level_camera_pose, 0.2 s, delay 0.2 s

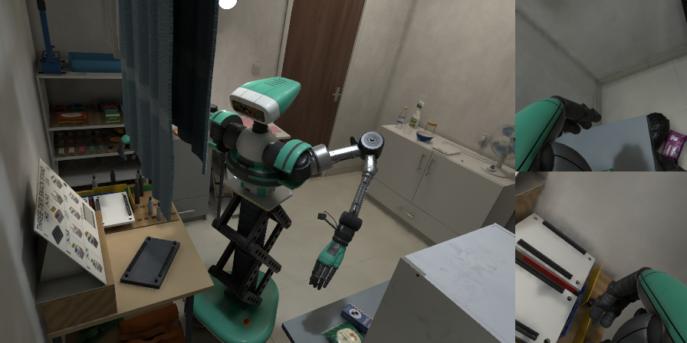R -520 763 1420, -7 100 -4, -88 -8 -46, 23, tips 15 28 124, 23 66 126, 6 65 125, -10 40 66, -21 39 59. L 347 863 881, 3 100 4, 64 -5 77, 96, tips 15 12 123, 21 -106 124, 4 -106 125, -13 -107 122, -28 -104 102. Base. Camera 1014, 6 47 88, 99 -13 0
R370691605493600496412492454023t500500500i500500500m500500500r500500500l500500500 L587716470503600504564495577096t500500500i500500500m500500500r500500500l500500500 B500500500

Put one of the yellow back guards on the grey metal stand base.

R369709603492600496412491453007t500508499i500494500m500494500
